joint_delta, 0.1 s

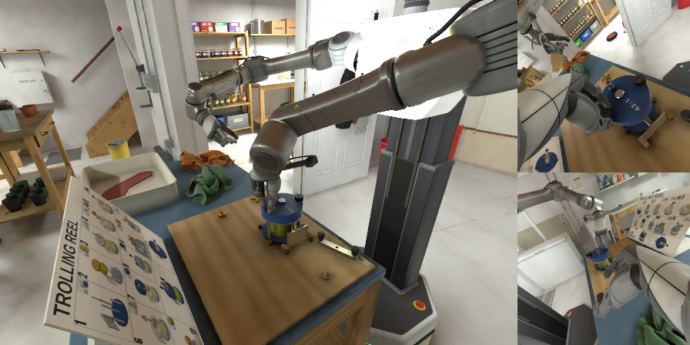R joints 54 66 -61 78 147 -81 -30, 537 -292 212, -71 41 -57, 50 87 0, 21, tips 15 24 122, 17 77 124, 7 47 80, -11 43 71. L joints 81 46 -93 97 120 -40 -55, 592 60 132, 0 0 -100, 22 98 0, 18, tips 16 -33 134, 26 -66 136, 7 -68 136, -11 -44 68. Torso joints 805. Base. Camera 852 558 498, -39 -82 -43, -89 45 -4

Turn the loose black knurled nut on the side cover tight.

R502502501502501499502500t500500500i500500500m500500500r500501500 L484465551428551361333485t500494498i499506498m500504499r500500498 T497 B500500500
